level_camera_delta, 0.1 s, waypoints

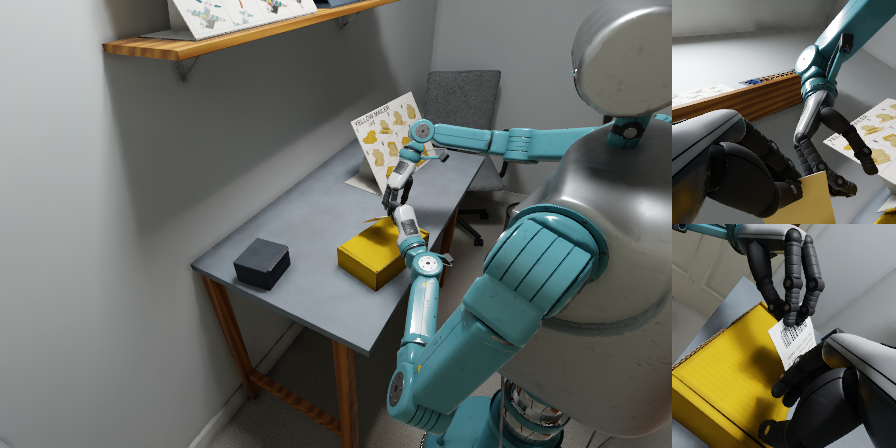R 156 603 890, 0 100 0, -73 0 -68, 25, tips 15 27 124, 21 67 126, 4 68 126. L 130 570 795, -23 45 86, 12 89 -44, 0, tips 15 -42 123, 21 -51 126, 5 -53 125. Base. Camera 734, -3 60 80, 100 5 0

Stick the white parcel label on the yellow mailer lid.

R485502490500501500501t500500500i500500500m500500500 L504533486500499500500t502490497i499510496m500504498 B500500500
